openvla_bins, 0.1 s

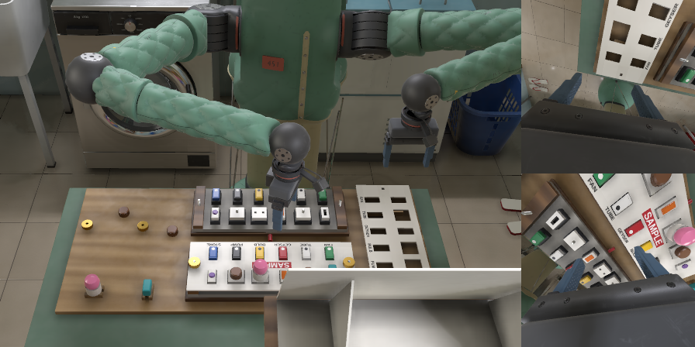R 56 85 1527, -2 72 70, -36 65 -67, 90. L 364 -30 1646, -1 75 67, -100 0 -2, 90. Base. Camera 1232, 2 -73 -68

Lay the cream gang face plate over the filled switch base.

145 137 119 129 106 107 209 124 129 135 127 128 129 209 128 128 128
